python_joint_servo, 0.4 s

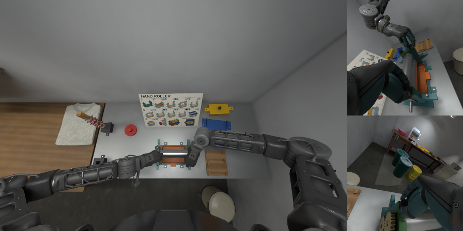R joints 51 44 -98 114 88 -67 -90, 223 -106 970, 0 0 -100, -90 43 0, 16, tips 14 30 124, 24 61 125, 5 61 125, -10 41 58. L joints 24 63 -87 132 12 -37 26, 223 105 969, 0 0 -100, -46 89 0, 16, tips 16 -30 124, 23 -61 125, 6 -62 125, -10 -41 57. Torso joints 584. Base. Head 0 69. Camera 216 0 1722, 36 0 -93, 0 -100 0
right.servo_j([0.891, 0.773, -1.706, 1.981, 1.538, -1.173, -1.578])
right.gripper.move(0.016)
right.move_thumb(0.014, 0.030, 0.124)
right.move_index(0.024, 0.061, 0.125)
right.move_middle(0.005, 0.061, 0.125)
right.move_ring(-0.010, 0.041, 0.058)
left.servo_j([0.417, 1.094, -1.519, 2.305, 0.203, -0.654, 0.459])
left.gripper.move(0.016)
left.move_thumb(0.016, -0.030, 0.124)
left.move_index(0.023, -0.061, 0.125)
left.move_middle(0.006, -0.062, 0.125)
left.move_ring(-0.010, -0.041, 0.057)
torso.move(0.584)
base.move(0.000, 0.000, 0.000)
head.move(0.001, 1.201)

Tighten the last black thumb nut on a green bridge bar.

right.servo_j([0.768, 0.966, -1.650, 2.114, 1.360, -0.805, -1.069])
right.gripper.move(0.001)
right.move_thumb(0.018, 0.057, 0.114)
right.move_index(0.021, 0.048, 0.121)
right.move_middle(0.005, 0.050, 0.120)
right.move_ring(-0.010, 0.042, 0.057)
left.servo_j([0.974, 1.008, -1.942, 2.181, 1.092, -0.516, -0.560])
left.gripper.move(0.002)
left.move_thumb(0.016, -0.057, 0.115)
left.move_index(0.022, -0.050, 0.122)
left.move_middle(0.005, -0.050, 0.119)
